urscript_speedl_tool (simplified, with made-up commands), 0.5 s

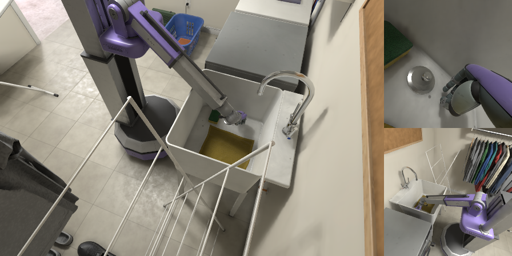R 301 1231 850, 17 98 -4, 45 -4 89, 5, tips 15 38 122, 21 63 123, 4 51 123, -12 52 120, -28 54 107. Camera 1261, 0 84 55, 100 0 0

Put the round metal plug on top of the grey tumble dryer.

speedl(in_tool([0.001, 0.002, -0.034, -0.02, 0.00, -0.11]), a=5)
rq_move(202)
set_thumb([0.000, -0.021, 0.000])
set_index([0.000, 0.012, 0.001])
set_middle([0.000, 0.029, 0.000])
set_ring([0.000, 0.027, 0.000])
set_little([0.000, 0.024, 0.001])
